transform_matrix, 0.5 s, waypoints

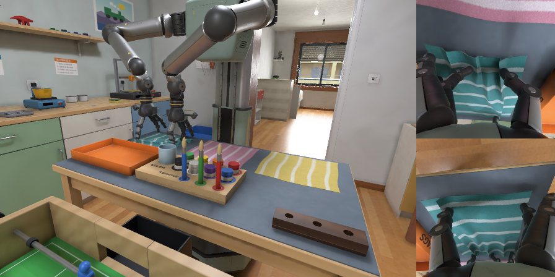R 355 -194 28, -1 0 -100, -99 -16 1, 126, tips 0 -73 146, 23 101 131, 0 73 147, -23 102 129. L 346 -3 28, -1 0 -100, 99 17 -1, 48, tips 0 35 144, 23 -91 138, 0 -31 146, -23 -91 139. Base. Camera 1027 662 318, -77 -56 -29, -59 80 2
right matrix: 0.156 -0.988 -0.011 0.355 -0.988 -0.156 0.003 -0.194 -0.005 0.011 -1.000 0.028; gripper: 0.126; thumb: 0.000 -0.073 0.146; index: 0.023 0.101 0.131; middle: 0.000 0.073 0.147; ring: -0.023 0.102 0.129
left matrix: -0.169 0.986 -0.014 0.346 0.986 0.169 0.001 -0.003 0.004 -0.014 -1.000 0.028; gripper: 0.048; thumb: 0.000 0.035 0.144; index: 0.023 -0.091 0.138; middle: 0.000 -0.031 0.146; ring: -0.023 -0.091 0.139
base: 0.000 0.000 0.000

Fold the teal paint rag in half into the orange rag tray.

right matrix: 0.156 -0.988 -0.013 0.355 -0.988 -0.156 0.003 -0.194 -0.005 0.012 -1.000 0.037; thumb: 0.000 -0.074 0.145; index: 0.023 0.103 0.128
left matrix: -0.169 0.985 -0.015 0.346 0.986 0.169 0.002 -0.003 0.004 -0.014 -1.000 0.037; gripper: 0.072; thumb: 0.000 0.045 0.145; index: 0.023 -0.102 0.129; middle: 0.000 -0.044 0.147; ring: -0.023 -0.102 0.129
